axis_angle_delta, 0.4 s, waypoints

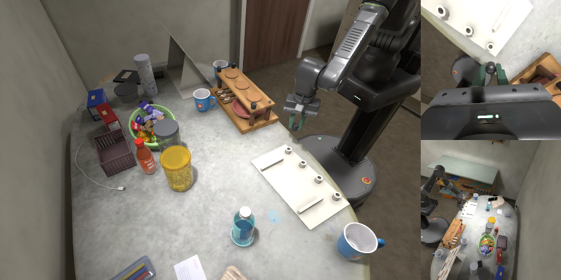R 525 91 135, -1 1 -100, 70 -72 -1, 23. Base. Camera 1053 553 748, -25 -64 -73, -91 41 -5

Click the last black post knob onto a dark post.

position: 0.0 -11.0 3.3; rotation: -0.03 -0.02 -1.00 9.4; gripper: 0.0
